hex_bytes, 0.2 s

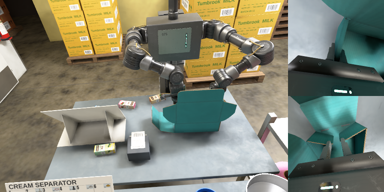R 135 821 806, 6 100 -1, 3 1 100, 32. L 366 872 782, -1 94 -35, -100 0 3, 9. Base. Camera 1685, -6 63 77, 100 9 0

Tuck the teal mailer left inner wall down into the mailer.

800800800800800800B277E380A84A80F7FC7F6ECA800800800
